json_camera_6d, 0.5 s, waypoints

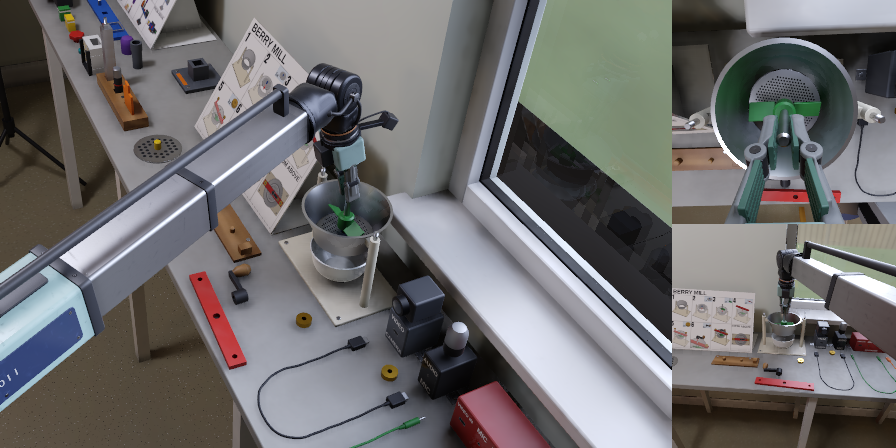R 23 -62 1414, 12 67 73, 47 61 -63, 11. Camera 1089, 9 -75 -65
{"arm": {"position": [0.023, -0.062, 1.414], "rotation": [0.873, -0.422, 0.245, 0.474, 0.611, -0.635], "gripper": 0.011}}

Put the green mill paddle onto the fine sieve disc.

{"arm": {"position": [0.022, -0.052, 1.423], "rotation": [0.873, -0.422, 0.245, 0.474, 0.611, -0.634], "gripper": 0.000}}
